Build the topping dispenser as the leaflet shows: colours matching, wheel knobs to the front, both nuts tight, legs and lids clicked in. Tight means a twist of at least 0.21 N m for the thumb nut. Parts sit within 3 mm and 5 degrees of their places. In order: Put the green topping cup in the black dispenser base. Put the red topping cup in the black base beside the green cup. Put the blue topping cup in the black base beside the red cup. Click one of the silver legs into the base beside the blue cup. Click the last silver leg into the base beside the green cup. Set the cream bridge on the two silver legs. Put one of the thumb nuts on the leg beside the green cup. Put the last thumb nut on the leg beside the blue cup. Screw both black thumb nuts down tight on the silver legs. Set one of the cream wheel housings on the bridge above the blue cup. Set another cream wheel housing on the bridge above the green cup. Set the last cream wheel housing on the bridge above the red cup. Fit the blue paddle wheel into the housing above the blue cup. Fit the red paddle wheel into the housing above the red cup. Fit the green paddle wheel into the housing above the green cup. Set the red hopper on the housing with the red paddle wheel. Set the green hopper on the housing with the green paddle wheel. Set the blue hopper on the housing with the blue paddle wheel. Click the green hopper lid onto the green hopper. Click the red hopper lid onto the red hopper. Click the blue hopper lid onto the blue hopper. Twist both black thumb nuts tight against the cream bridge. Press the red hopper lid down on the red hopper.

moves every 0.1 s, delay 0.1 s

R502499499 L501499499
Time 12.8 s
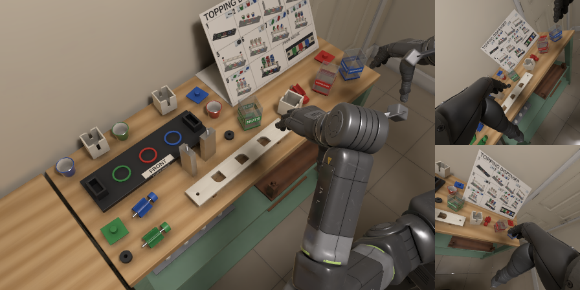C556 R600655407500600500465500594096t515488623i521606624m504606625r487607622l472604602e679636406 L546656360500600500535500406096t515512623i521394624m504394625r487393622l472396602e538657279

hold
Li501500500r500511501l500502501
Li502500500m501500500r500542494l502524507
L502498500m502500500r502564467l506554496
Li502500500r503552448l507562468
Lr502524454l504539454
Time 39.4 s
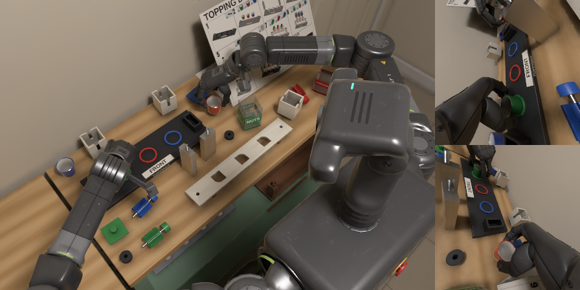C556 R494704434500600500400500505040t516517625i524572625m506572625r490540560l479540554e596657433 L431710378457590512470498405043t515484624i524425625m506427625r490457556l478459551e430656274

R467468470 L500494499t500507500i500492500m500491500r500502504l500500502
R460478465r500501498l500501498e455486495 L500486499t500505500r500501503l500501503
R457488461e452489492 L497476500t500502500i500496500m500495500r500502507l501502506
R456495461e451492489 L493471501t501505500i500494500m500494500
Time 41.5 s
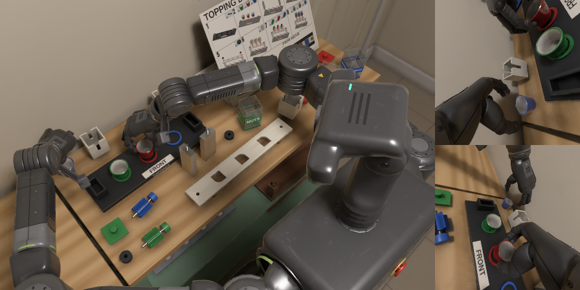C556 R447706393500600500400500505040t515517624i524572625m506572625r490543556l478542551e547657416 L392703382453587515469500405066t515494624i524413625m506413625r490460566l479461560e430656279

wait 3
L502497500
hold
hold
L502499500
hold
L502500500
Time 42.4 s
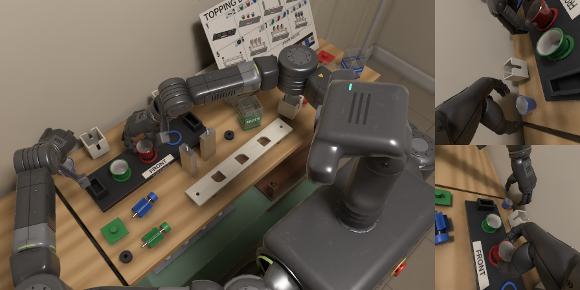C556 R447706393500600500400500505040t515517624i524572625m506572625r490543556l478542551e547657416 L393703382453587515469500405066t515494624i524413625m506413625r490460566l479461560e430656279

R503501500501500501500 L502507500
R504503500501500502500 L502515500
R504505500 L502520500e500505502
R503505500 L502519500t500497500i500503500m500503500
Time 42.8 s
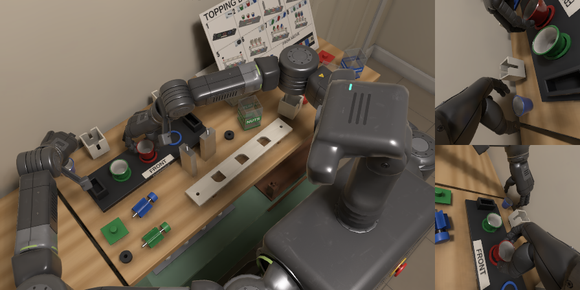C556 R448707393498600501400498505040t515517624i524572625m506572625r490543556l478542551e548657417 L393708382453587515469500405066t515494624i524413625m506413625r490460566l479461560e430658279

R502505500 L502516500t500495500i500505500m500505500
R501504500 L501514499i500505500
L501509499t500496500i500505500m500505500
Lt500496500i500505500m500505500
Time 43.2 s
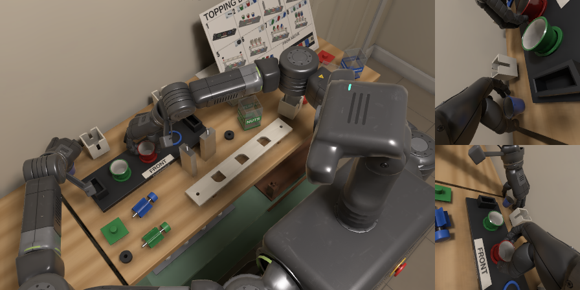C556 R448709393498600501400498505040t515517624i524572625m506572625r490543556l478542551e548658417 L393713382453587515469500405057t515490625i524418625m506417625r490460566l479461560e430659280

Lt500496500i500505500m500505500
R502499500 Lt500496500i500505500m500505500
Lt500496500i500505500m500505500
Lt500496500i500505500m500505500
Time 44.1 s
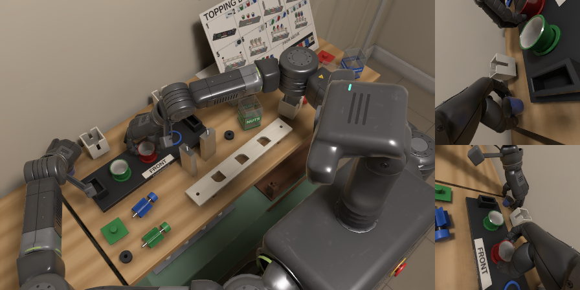C556 R448710393498600501400498505040t515517624i524572625m506572625r490543556l478542551e548659417 L393714382453587515469500405043t515485625i524428626m506427626r490460566l479461560e430660280

Lt501489498
Lt501489498i499506499m500506498r500500497l501500497
Lr500500497l501499498
Lt500490499m500506499l501499498
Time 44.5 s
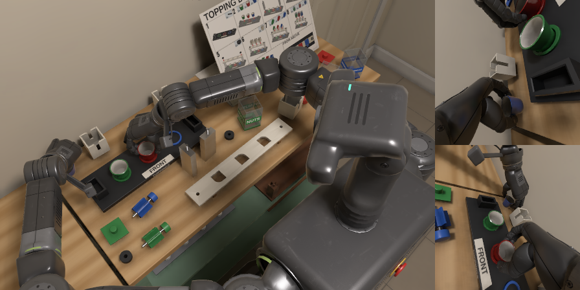C556 R448710393498600501400498505040t515517624i524572625m506572625r490543556l478542551e548659417 L393714382453587515469500405040t516482624i523427625m506427625r490460563l479461557e430660280

Lr500500497l500500498
R502500500
Lr500499497l500500498
hold
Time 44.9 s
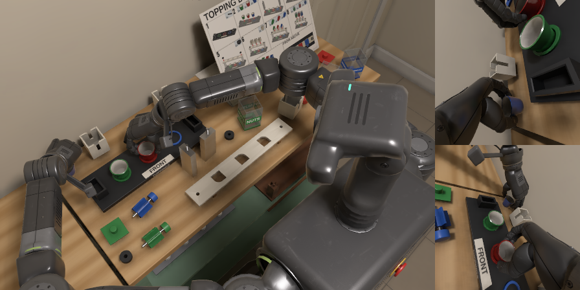C556 R448710393498600501400498505040t515517624i524572625m506572625r490543556l478542551e548659417 L393714382453587515469500405040t515483624i523428625m506428625r490460558l479460553e430660280

hold
Rt500505499i500497499m500497499 Lt500489498i500505499r499499498l500499498
Rt501500500i500499500m500499500
Rt500499500i500501500m500501500
Rt500499500i500502500m500502500 Lr500498499l500499499
Rt500498500i500503500m500503500
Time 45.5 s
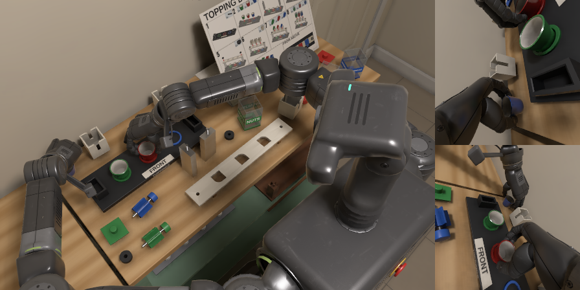C556 R448710393498600501400498505043t515516624i524574625m506573625r490543556l478542551e548659417 L393714382453587515469500405040t515483624i524428625m506428625r490458556l478459551e430660280

Rt500497500i500503500m500503500
R501498499t500494500i500508500m500509500r500498504l501498502
Rt500496500r500499503l500499503
Rr500498507l501498506
Ri500502500l500500504
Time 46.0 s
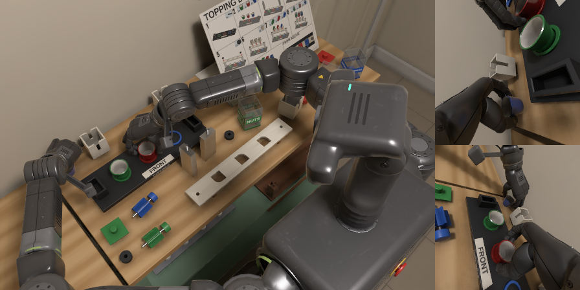C556 R448710393498600501400498505055t515511624i524580625m506581625r490542558l478540553e548659417 L393714382453587515469500405040t515483624i524428625m506428625r490457556l478458551e430660280

Rr500500504l500499502
Rr500500502l500500502
R502499500r500500502 L502494500
R504499500 L502485500
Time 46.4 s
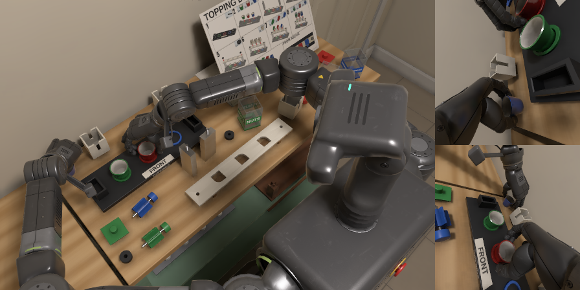C556 R448710393498600501400498505057t515510624i524582625m506583625r490541563l478540557e548659417 L393714382453587515469500405040t515483624i524428625m506428625r490457556l478458551e430660280

R504494500r500500502l501500501 L502473500
R503485500r500499501 L504463501
R504474501l500500501e501484501 L509455503
R508467502501501500500l500499501 L517450506
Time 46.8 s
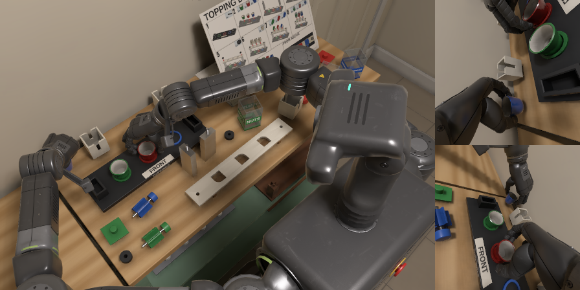C556 R449708393498600501400498505057t515510624i524582625m506583625r490541566l479540559e549658418 L393706382453587515469500405040t515483624i524428625m506428625r490457556l478458551e430657279

R518463507501502500500 L528452509e501477505
R530462512500503500500 L541458514
R542465518499503500500 L550471517
R549470520 L555483520
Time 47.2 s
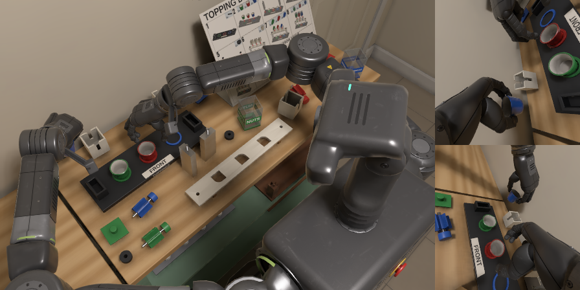C556 R456693396498600502400498507057t515510624i524582625m506583625r490540566l478539559e558648423 L404687386453587516469500405040t515483624i524428625m506428625r490457556l478458551e430648281

R552474521499502499500 L556493520
R553477522500502499500 L557500520e503491522
R554480522500503499500 L557506519t501489499e503495523
R554482522e553492511 L557510519e504497528
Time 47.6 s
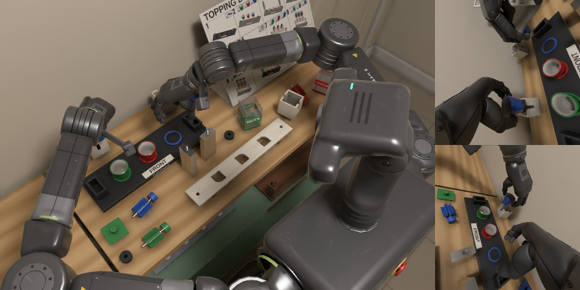C556 R475684405498600501401498510057t515510624i524582625m506583625r490540566l478539559e577645430 L425685394453587515469500405040t515483624i524428625m506428625r490457556l478458551e431645289

R554484522499502499500 L556514519e505503531
R555483523499502500500 L555517520e507503534
R556485523499502499500 L554521519e509505537
R555486523500502499500 L552523518
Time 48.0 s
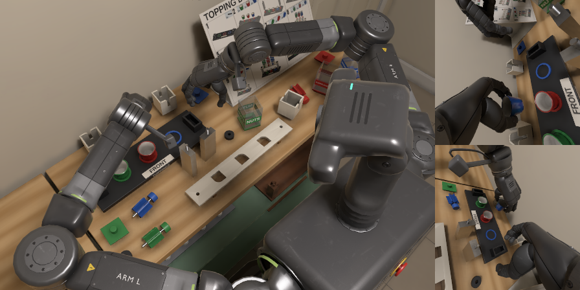C556 R496678413498600501401498513057t515510624i524582625m506583625r490540566l478539559e598644432 L446691402453587515469500405040t515483624i524428625m506428625r490457556l478458551e433646301

R555487522500502499500 L548525516
R555488522 L542525514
R554488522500502500500 L529524509
R554489522500502499500 L516522504
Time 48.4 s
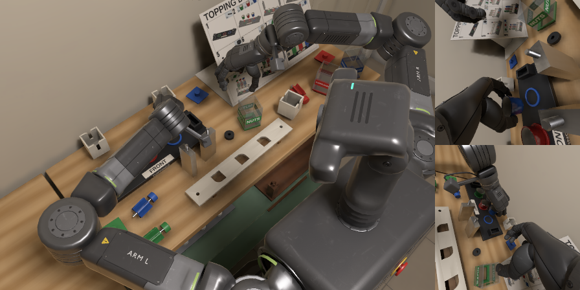C556 R514674421499600501401499515057t515510624i524582625m506583625r490540566l478539559e614645430 L462700408453587515469500405040t515483624i524428625m506428625r490457556l478458551e437649310

R554489521500503499500 L505516500
R555489522e547504480 L500508499
R553490521499503499500e542504479
R549491520499503499500e537505479
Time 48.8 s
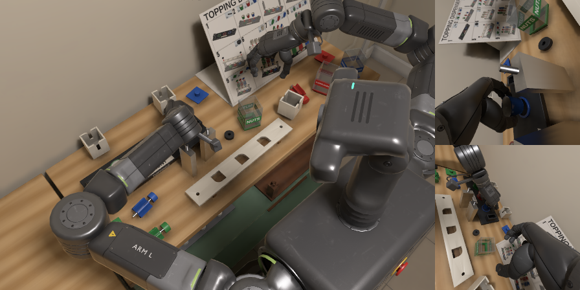C556 R537670431499600501402499519057t515510624i524582625m506583625r490540566l478539559e637648422 L466706409453587515469500405040t515483624i524428625m506428625r490457556l478458551e438653314

R541493516
R531494512500502500500
R519497507
hold
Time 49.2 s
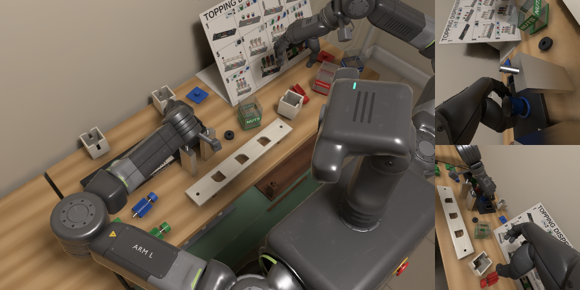C556 R552668437499600500402499522057t515510624i524582625m506583625r490540566l478539559e646650416 L466706409453587515469500405040t515483624i524428625m506428625r490457556l478458551e438653314

hold
hold
hold
hold
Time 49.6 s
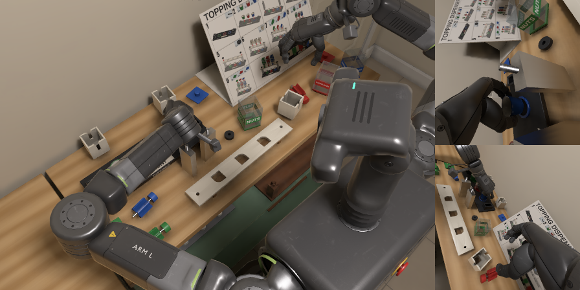C556 R553668438499600500402499522057t515510624i524582625m506583625r490540566l478539559e646650416 L466706409453587515469500405040t515483624i524428625m506428625r490457556l478458551e438653314

R500498498 L500499498
R499498497 L499499497
hold
hold
L500499499
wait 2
L498501499498500499500
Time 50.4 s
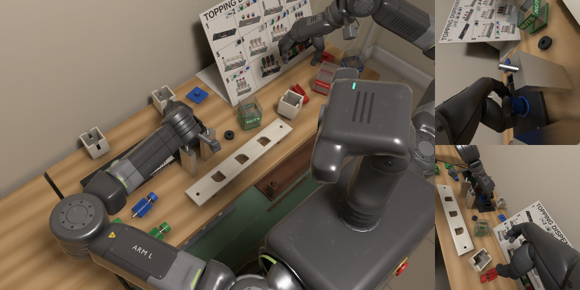C556 R553667438499600500402499522057t515510624i524582625m506583625r490540566l478539559e646650416 L466706409453587515469500405040t515483624i524428625m506428625r490457556l478458551e438653313

L497504499497500498500
L497505499
L499506499499500499500
L500505499
